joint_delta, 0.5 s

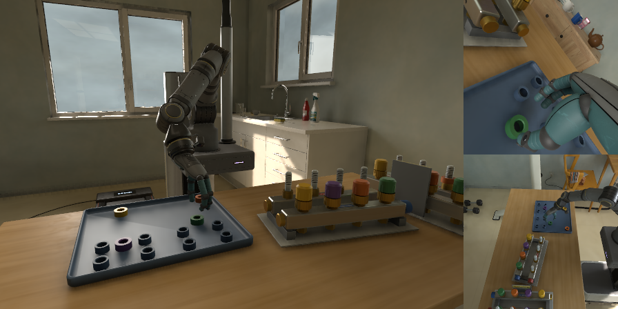R joints -3 43 -39 97 82 45 -95, 545 -163 62, 0 1 -100, 98 21 0, 47, tips 12 9 105, 20 69 105, 5 69 105. Torso joints 573. Base. Camera 1131 -331 307, -90 39 -21, 40 92 0

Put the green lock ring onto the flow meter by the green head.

R504532507506553483461501t500499500i499501500m500500500 B500500500
